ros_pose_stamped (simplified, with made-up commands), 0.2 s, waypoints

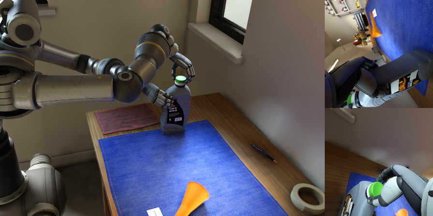R 777 -79 253, 1 -1 -100, 87 -49 1, 38, tips 14 9 104, 18 59 105, 3 60 105, -11 59 102, -23 65 92. L 720 -73 153, 90 -8 -42, 9 100 0, 51, tips 13 -12 105, 18 -75 105, 3 -76 105, -10 -76 102, -24 -75 92. Camera 317 -1032 787, 31 78 -54, 94 -34 5
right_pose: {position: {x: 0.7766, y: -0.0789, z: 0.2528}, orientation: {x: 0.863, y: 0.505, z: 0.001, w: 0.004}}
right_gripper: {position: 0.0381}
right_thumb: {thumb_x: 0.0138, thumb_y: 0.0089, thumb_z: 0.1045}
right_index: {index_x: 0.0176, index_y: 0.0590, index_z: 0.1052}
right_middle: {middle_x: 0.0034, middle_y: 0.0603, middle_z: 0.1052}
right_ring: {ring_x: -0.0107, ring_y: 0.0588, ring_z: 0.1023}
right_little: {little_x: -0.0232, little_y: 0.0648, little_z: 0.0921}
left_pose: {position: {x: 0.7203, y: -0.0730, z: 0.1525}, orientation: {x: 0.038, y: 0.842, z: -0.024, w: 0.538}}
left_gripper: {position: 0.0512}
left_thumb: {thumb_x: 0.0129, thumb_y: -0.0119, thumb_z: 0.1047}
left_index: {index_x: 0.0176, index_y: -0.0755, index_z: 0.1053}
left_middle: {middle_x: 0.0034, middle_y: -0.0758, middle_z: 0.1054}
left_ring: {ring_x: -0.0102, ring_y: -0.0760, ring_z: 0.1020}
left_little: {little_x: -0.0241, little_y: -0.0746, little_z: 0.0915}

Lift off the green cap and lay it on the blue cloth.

right_pose: {position: {x: 0.7765, y: -0.0791, z: 0.2521}, orientation: {x: 0.727, y: 0.687, z: -0.001, w: 0.002}}
right_gripper: {position: 0.0352}
right_thumb: {thumb_x: 0.0124, thumb_y: 0.0120, thumb_z: 0.1045}
right_index: {index_x: 0.0176, index_y: 0.0554, index_z: 0.1051}
right_middle: {middle_x: 0.0035, middle_y: 0.0605, middle_z: 0.1050}
right_ring: {ring_x: -0.0107, ring_y: 0.0554, ring_z: 0.1023}
right_little: {little_x: -0.0232, little_y: 0.0613, little_z: 0.0921}
left_pose: {position: {x: 0.7208, y: -0.0727, z: 0.1502}, orientation: {x: 0.031, y: 0.846, z: -0.028, w: 0.532}}
left_gripper: {position: 0.0350}
left_thumb: {thumb_x: 0.0163, thumb_y: -0.0307, thumb_z: 0.1014}
left_index: {index_x: 0.0184, index_y: -0.0678, index_z: 0.1056}
left_middle: {middle_x: 0.0030, middle_y: -0.0695, middle_z: 0.1045}
left_ring: {ring_x: -0.0104, ring_y: -0.0726, ring_z: 0.1022}
left_little: {little_x: -0.0239, little_y: -0.0730, little_z: 0.0919}
